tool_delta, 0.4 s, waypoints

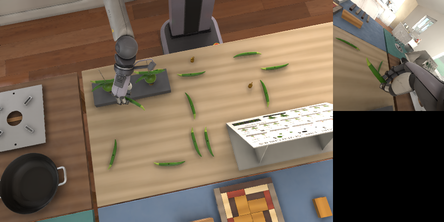R -173 941 352, 4 100 -8, -43 -5 -90, 6, tips 13 30 104, 20 49 105, 6 48 105, -8 36 47. Base. Camera 1109, -3 95 31, 100 3 0

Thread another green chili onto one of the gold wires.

R422475418504503437494t502514495i499493498m499492496r500500500 B500500500
